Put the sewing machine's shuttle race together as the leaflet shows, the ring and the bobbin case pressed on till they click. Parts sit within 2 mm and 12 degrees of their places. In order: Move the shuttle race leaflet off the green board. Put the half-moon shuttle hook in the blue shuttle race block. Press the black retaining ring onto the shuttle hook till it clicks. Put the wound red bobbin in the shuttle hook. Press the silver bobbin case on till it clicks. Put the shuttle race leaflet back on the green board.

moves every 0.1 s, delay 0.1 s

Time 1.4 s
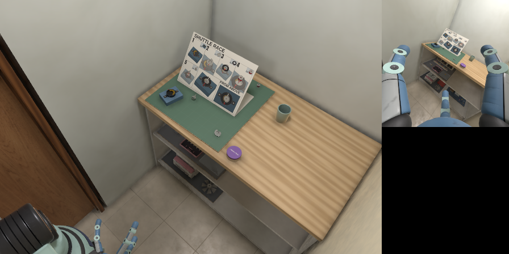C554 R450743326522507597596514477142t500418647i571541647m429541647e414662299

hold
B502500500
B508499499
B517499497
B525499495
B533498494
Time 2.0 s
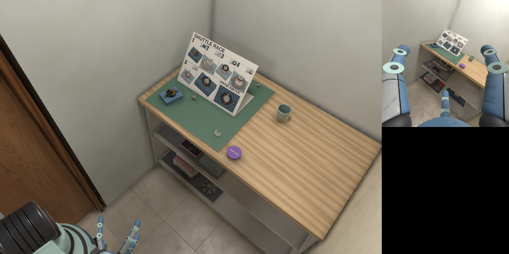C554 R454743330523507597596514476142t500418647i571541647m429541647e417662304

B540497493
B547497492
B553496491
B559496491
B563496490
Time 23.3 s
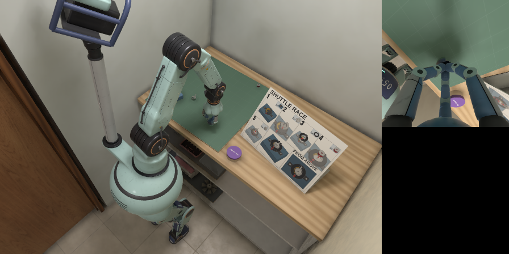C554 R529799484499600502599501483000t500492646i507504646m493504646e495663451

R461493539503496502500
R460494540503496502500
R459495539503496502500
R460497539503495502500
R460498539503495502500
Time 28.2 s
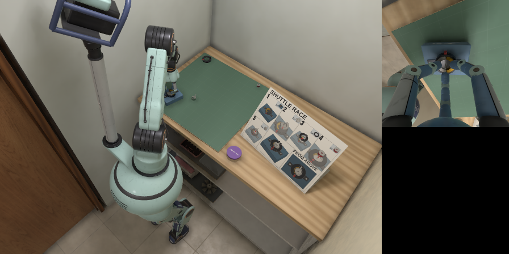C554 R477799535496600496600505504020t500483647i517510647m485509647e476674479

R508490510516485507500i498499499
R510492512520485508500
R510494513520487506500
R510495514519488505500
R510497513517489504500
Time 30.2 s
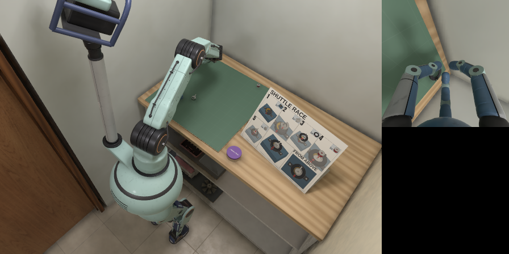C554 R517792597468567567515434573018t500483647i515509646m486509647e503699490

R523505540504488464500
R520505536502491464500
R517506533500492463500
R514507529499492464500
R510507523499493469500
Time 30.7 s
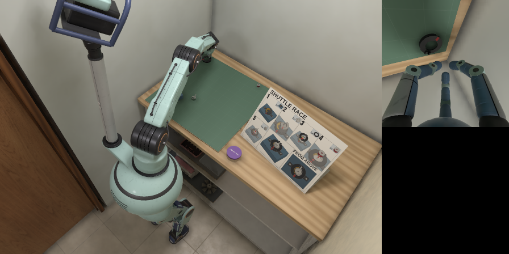C554 R529796616501576565456442569018t500483647i515509646m486509647e499713500

R507507517498494475500
R505506511498495481500
R502506507499496487500
R501505503499497493500
R501503501499498497500
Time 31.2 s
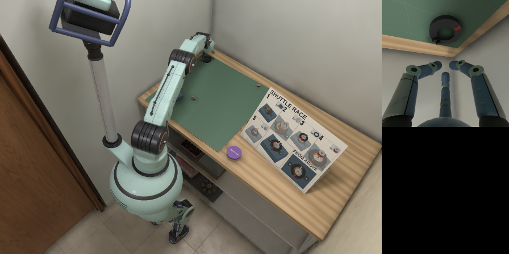C554 R533800622521574563432465564018t500483647i515509646m486509647e494723505

hold
R500500501500500499500
hold
R499500500
hold
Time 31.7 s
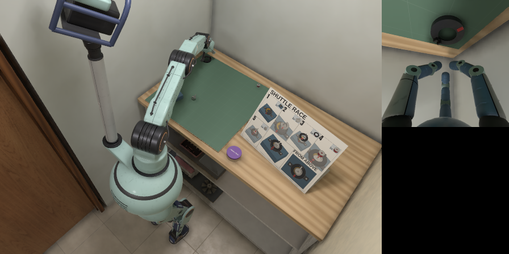C554 R533800623522575563430467563018t500483647i515509646m486509647e494724505

hold
R500505503t500502499i498498499m503498499
R500510505t500505498i495497497m506496497
R499516505t500502499i498499499m502498499
R499519504501500500500t500499501i501501501m498501501
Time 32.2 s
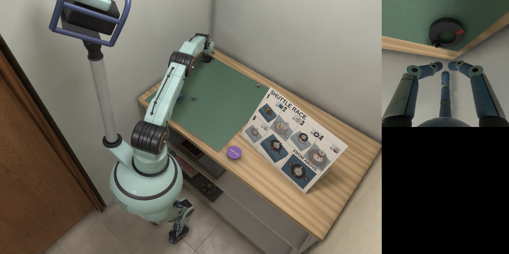C554 R533803624522575563430467563011t500486645i512507645m489507645e494727506

R500519502i502501502
R500515500
R500509500
R500506500
R499503497499500500500
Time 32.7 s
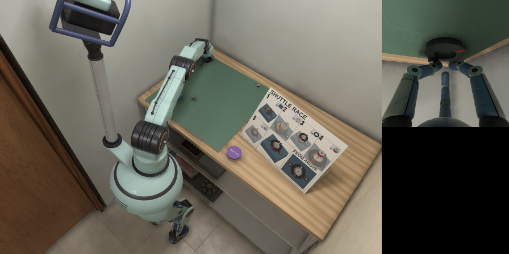C554 R533811625522574564430466563015t500484647i514508647m486508647e494735507

R498502493498500501500
R496501489497500501500t500499500
R495501485496500502500
R493500481494500502500
R493500477493500502500t500498501
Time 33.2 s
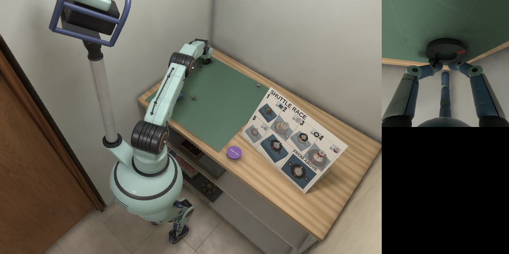C554 R530812618520578559431469565015t500485646i514508647m486508647e494726506

R492500476493500502500t500498501
R492499476493500503500
R492499475492500503500t500501500
R492500475492500502500t500501500
R492500476492500502500
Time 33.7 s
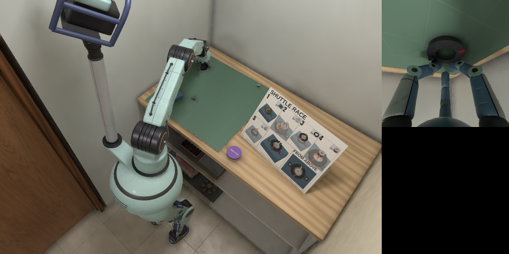C554 R526812604517586548432475569016t500484647i514508647m486508647e493713502

R492500476492500503500
R492500476493500503500
R492500476493500502500
R494500481494500502500
R496500486495500502500
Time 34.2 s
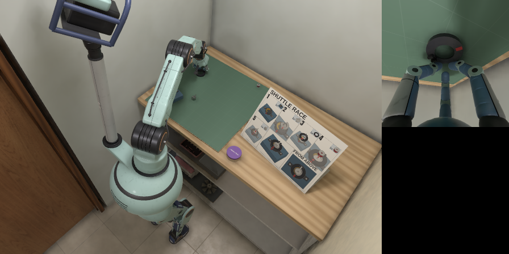C554 R522812592513592538433480572015t500484647i514508647m486508647e492706499

R497500491
hold
R500497500499500500500
R501492503
R502486505499503502500
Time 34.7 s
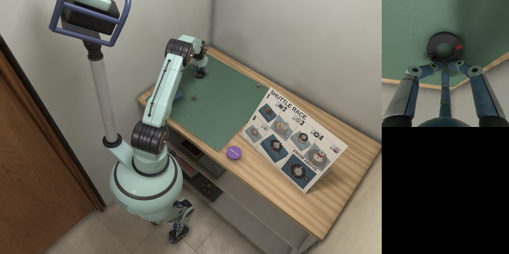C554 R521811589512593534433482572015t500484647i514508647m486508647e492704498

R501483504499508504500
R499483497497518507500
R497484491494526510500
R496488488491530511500
R496493487489531511500
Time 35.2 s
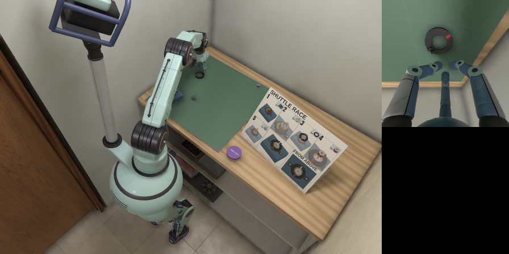C554 R520802587508597523466481592015t500484647i514508647m486508647e491702498

R496497486488531510500
R496499486489531508500
R497501489491527506500
R497502492493521504500
R498503495495515502500
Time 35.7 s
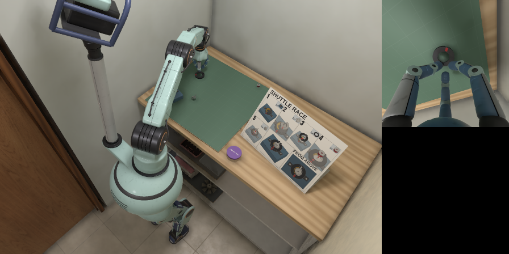C554 R518801580501600504515496599015t500484647i514508647m486508647e492707500

R499503498498510501500
R500502500499505500500
hold
R500500500
hold
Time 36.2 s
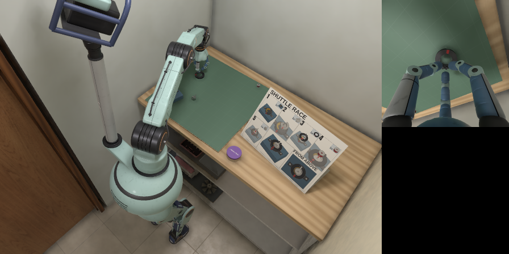C554 R517802579501600500528500596015t500484647i514508647m486508647e492710501

Rt500494500i505503500m495503500
R500501500500502500500t500482500i515509500m485509500
R500502501500504500500t500475500i522513500m478512500
R500504501500505500500m482510500
R500505501500506501500
R501506501500507501500
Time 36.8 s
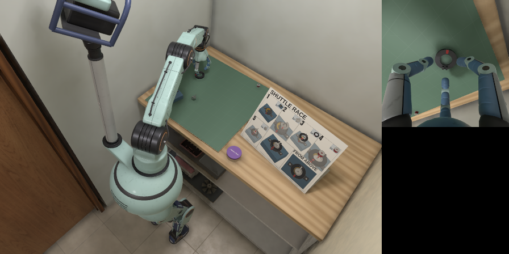C554 R517803579501600500533500594059t500461647i532519647m468519647e492711501

R501507501500508500500
R500508500501506500500
R500509500501504500500
R501509500500503500500
R500508501
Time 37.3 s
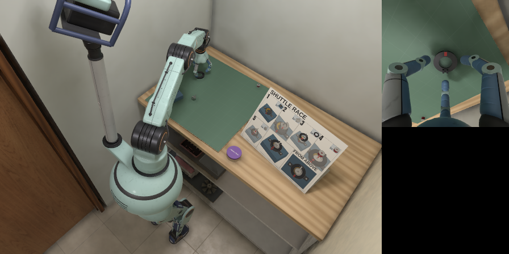C554 R517807579500600500543500590068t500458647i536521647m464521647e493713502

R500508500
R500508500
R500508500
R500506500
R500504500
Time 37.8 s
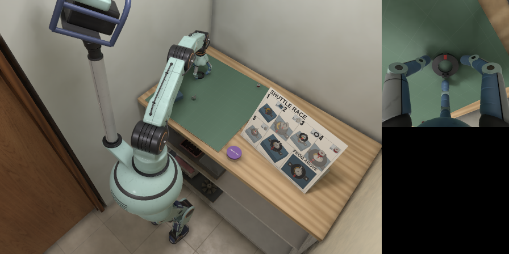C554 R518811580500600500545500589068t500458647i537521647m464521647e493716503

R500503500
hold
hold
hold
Rt500506500i496497500m504498500
hold
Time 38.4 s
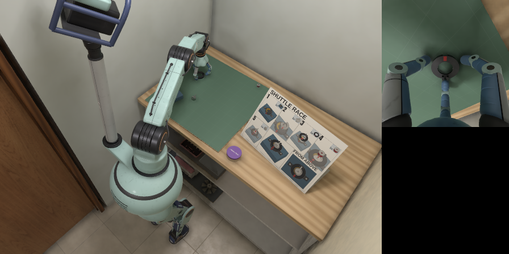C554 R518813580500600500545500589066t500459647i536521647m464521647e493716503

Rt500506500i496497500m504497500
Rt500506500i495498500m505497500
Rt500506500i495498500m505497500
Rt500502500i499500500m501500500
Rt500503499i497498499m503498499
hold
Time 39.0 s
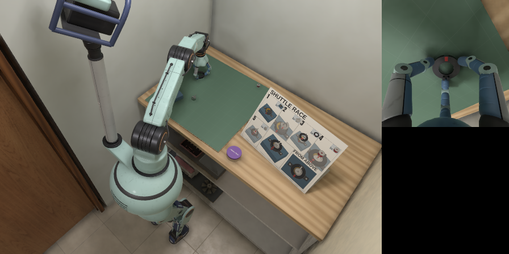C554 R518813580500600500545500589055t500466647i532518647m468518647e493716503

R500496500
R500489500500501500500
R496482496500505500500
R489476488500512500500
R481474479500517500500
R472477469500521500500
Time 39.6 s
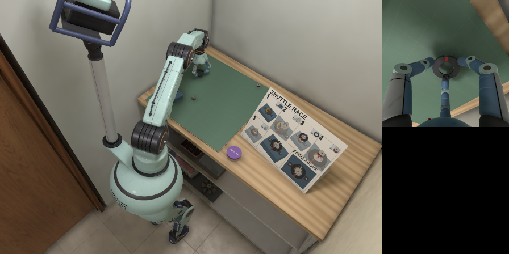C554 R514804576500600500555500583055t500467647i532518647m468518647e490703499

R467482462500524500500
R464487460500524500500
R464491459499523501500
R463494459499523501500
R464496459499524501500
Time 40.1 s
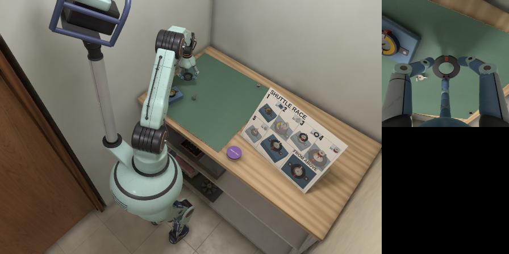C554 R498797558500600501583499556055t500467647i532518647m468518647e483684487

R464498460499524501500
R468500464499522500500
R474502471499520500500
R482503481500516501500t500502499m504499499
R490503489500511501500
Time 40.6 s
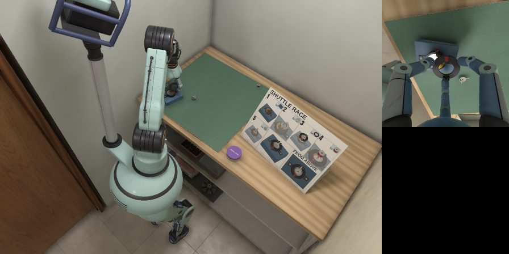C554 R479796537501600500599499514055t500467647i532518647m468518647e475671475

R495502494499507500500
R498501498499503500500
hold
hold
hold
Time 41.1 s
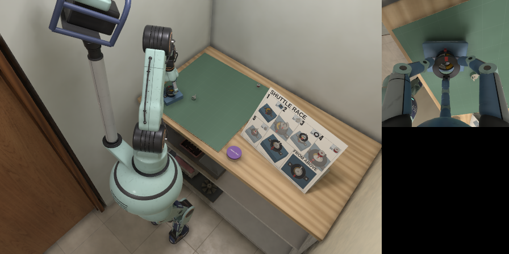C554 R477797535500600500600500505055t500466647i532518647m469519647e474671475

hold
R499506500500501500500
R498511500500502499500
R498512501
R499510500
R500506500i496499499m503498499
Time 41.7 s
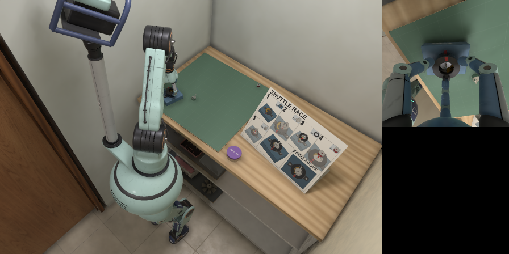C554 R476801535501600500600499503055t500466647i532518647m469519647e474672477

R500504500
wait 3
Rt500501500i498499500m501499500
Rt500499500i500499500m500500501
Rt500498500i502501500m498501500
Rt500497500i503502500m497502500
hold
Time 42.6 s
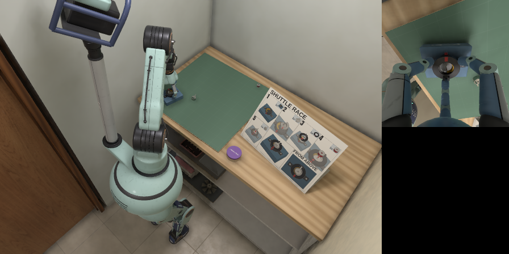C554 R476803535501600500600499503057t500465647i532518647m467519647e474673478

Rt500497500i500501500m499500500
Rm501500500
Rt500498500
Ri500499500
hold
R501498500
R502496500500500501500
R502493501500504501500
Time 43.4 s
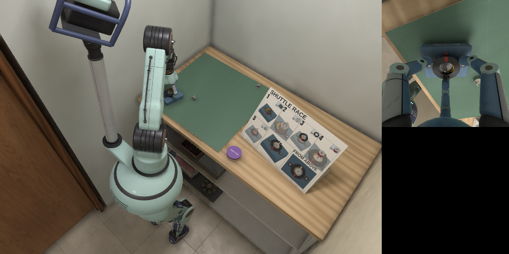C554 R476802535501600500600499503062t500461647i534519647m466520647e474673478

R501491501500509501500
R500492500501510500500
hold
R500499500500501500500
hold
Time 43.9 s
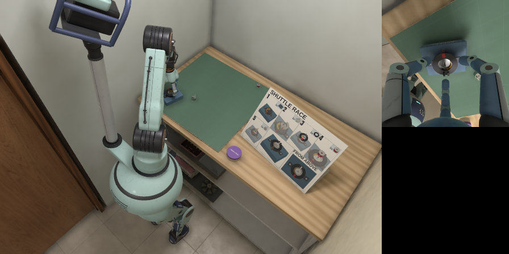C554 R477799535500600501600500492062t500461647i534519647m466520647e474671476

hold
R500500500500511500500t500512500i489494500m510494500
R500500500499523500500t500503499i497498499m503497499
R500500500499527500500t500504500i497498500m503498500
R500500500500527500500t500505500i495498500m505497500
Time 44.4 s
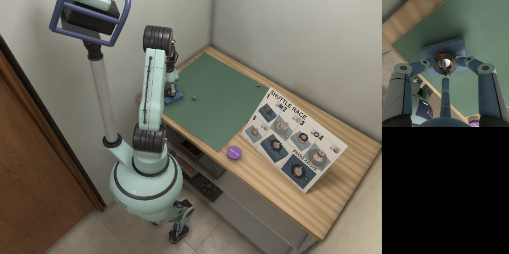C554 R477799535500600500597500475049t500468647i528516647m472517647e474672476

R500501500501527500500t500504500i496498500m504498500
R500503500501524500500t500505500i496498500m505497500
R500504500500516500500t500503499i497498499m503498499
R500504500m503498499
R500504500i498499499m503499499
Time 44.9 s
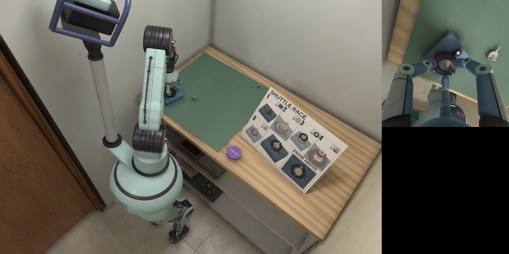C554 R477800535500600500576500436038t500473646i524514646m476514646e475672477

R500504500t500501500i498499500m502499500
R500505500
R500506500m501499500
R500508500
R500510500
